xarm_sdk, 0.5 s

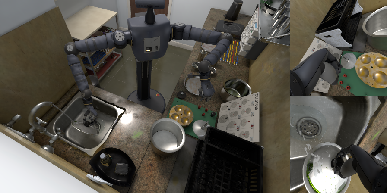R 450 -582 41, 63 -62 -47, 26 74 -63, 31, tips 15 27 124, 24 71 125, 6 74 125, -10 43 56, -22 42 51. L 585 208 244, 0 0 -100, -100 -9 0, 0, tips 21 -44 80, 17 -47 124, 6 -44 75, -10 -40 66, -22 -39 60. Base. Camera 1012 -303 1028, -56 16 -81, 26 96 1
right.set_servo_cartesian([450.0, -582.0, 41.5, -126.7, 38.6, -159.4])
right.set_gripper_position(272)
right.move_thumb(15.0, 26.8, 124.0)
right.move_index(24.2, 70.6, 125.4)
right.move_middle(6.0, 74.4, 125.1)
right.move_ring(-10.1, 43.0, 55.9)
right.move_little(-21.7, 41.5, 51.2)
left.set_servo_cartesian([585.4, 208.4, 244.2, -179.7, -0.3, -85.1])
left.set_gripper_position(0)
left.move_thumb(21.4, -44.0, 80.4)
left.move_index(17.3, -47.1, 124.3)
left.move_middle(6.0, -43.5, 74.5)
left.move_ring(-10.1, -40.0, 66.3)
left.move_little(-22.5, -38.9, 59.8)
base.move(0.0, 0.0, 0.0)

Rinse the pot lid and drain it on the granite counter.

right.set_servo_cartesian([454.9, -579.4, 42.0, -129.7, 43.7, -164.4])
right.set_gripper_position(140)
right.move_thumb(18.0, 54.6, 114.0)
right.move_index(21.9, 54.5, 121.2)
right.move_middle(5.8, 61.5, 121.4)
right.move_ring(-10.2, 43.3, 55.7)
right.move_little(-21.2, 41.3, 51.4)
left.set_servo_cartesian([585.1, 208.7, 244.3, -179.7, -0.3, -85.1])
left.move_thumb(21.3, -44.0, 80.4)
left.move_index(17.0, -47.9, 124.8)
left.move_middle(5.8, -44.0, 74.0)
left.move_ring(-10.1, -40.0, 66.2)
left.move_little(-22.1, -38.9, 60.2)
base.move(-0.1, 0.0, 0.0)
